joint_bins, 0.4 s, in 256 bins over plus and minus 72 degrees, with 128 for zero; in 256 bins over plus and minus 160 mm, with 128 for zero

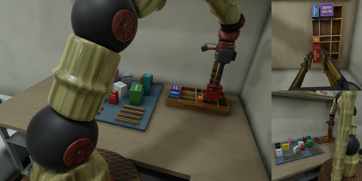R joints 42 29 21 67 0 62 58, 550 -466 143, 0 0 -100, 98 -18 0, 29. Torso joints 143. Base. Camera -209 -159 515, 87 7 -49, 9 -100 1

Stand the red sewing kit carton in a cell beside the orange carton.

128 128 128 128 128 127 128 50 128 128 128 128
